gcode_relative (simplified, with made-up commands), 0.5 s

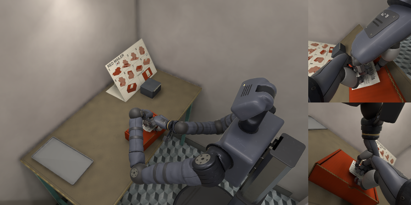R 508 71 915, 43 4 -90, 90 9 43, 13, tips 15 33 124, 21 61 125, 4 61 125, -12 61 121, -27 63 109. L 558 68 908, 4 -1 -100, -23 97 -2, 15, tips 15 -33 122, 21 -61 124, 4 -65 124, -12 -62 122, -27 -64 109. Base. Camera -58 681 2019, 47 -50 -73, -72 -70 2

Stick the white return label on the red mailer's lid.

T1 G91 G1 X-35.2 Y-33.5 Z25.0 A0.7 B-7.5 C9.8 S91.7
T1 M100 (thumb) 0.5 -38.7 -0.2
T1 M100 (index) 0.1 39.3 -0.7
T1 M100 (middle) -0.1 38.5 0.7
T1 M100 (ring) -0.1 38.8 0.2
T1 M100 (little) -0.5 35.5 -5.8
T2 G91 G1 X-10.1 Y-0.8 Z0.1 A0.0 B0.0 C0.0 S24.0
